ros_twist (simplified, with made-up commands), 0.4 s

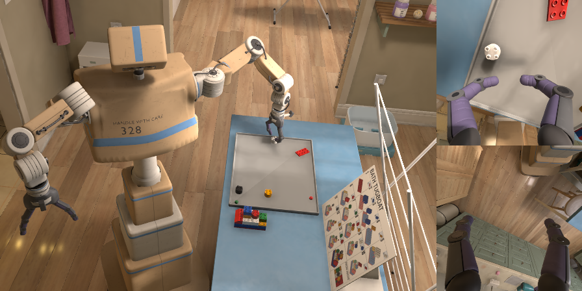R 406 -393 367, 0 0 -100, 0 100 0, 126, tips 0 -74 146, 0 74 147. L -8 630 71, 0 -1 -100, 100 5 0, 34, tips 0 26 130, 0 -25 130. Base. Camera 1354 -311 1431, -68 33 -66, 40 92 5

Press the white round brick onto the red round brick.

right_twist: {linear: {x: 0.000, y: 0.000, z: 0.000}, angular: {x: 0.00, y: 0.00, z: 0.00}}
right_gripper: {position: 0.126}
right_thumb: {thumb_x: 0.000, thumb_y: 0.000, thumb_z: 0.000}
right_index: {index_x: 0.000, index_y: 0.000, index_z: 0.000}
left_twist: {linear: {x: -0.075, y: 0.066, z: -0.067}, angular: {x: 0.01, y: 0.00, z: -0.05}}
left_gripper: {position: 0.034}
left_thumb: {thumb_x: 0.000, thumb_y: 0.000, thumb_z: 0.000}
left_index: {index_x: 0.000, index_y: 0.000, index_z: 0.000}
cmd_vel: {linear: {x: 0.000, y: 0.000}, angular: {z: 0.000}}
